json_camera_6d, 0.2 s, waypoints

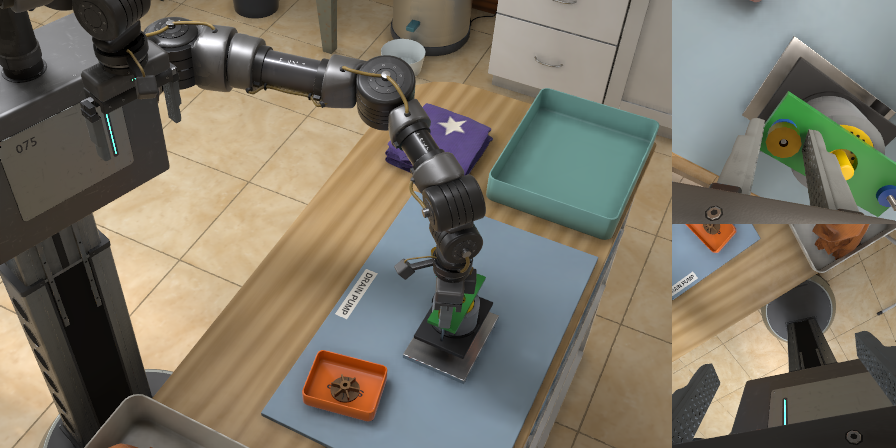R -279 -132 1254, 0 70 72, -73 50 -47, 110. L 201 163 1622, 0 70 72, 13 -71 69, 33. Base. Camera 2281, -1 -70 -72
{"right": {"position": [-0.279, -0.132, 1.254], "rotation": [0.685, 0.521, -0.509, -0.728, 0.495, -0.474], "gripper": 0.110}, "left": {"position": [0.201, 0.163, 1.622], "rotation": [-0.992, -0.088, 0.093, 0.128, -0.711, 0.692], "gripper": 0.033}, "base": [0.000, 0.000, 0.000]}

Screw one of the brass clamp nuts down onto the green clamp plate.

{"right": {"position": [-0.280, -0.132, 1.255], "rotation": [0.685, 0.521, -0.509, -0.728, 0.495, -0.474], "gripper": 0.110}, "left": {"position": [0.201, 0.163, 1.622], "rotation": [-0.923, 0.280, -0.265, -0.385, -0.659, 0.646], "gripper": 0.033}, "base": [0.000, 0.000, 0.000]}
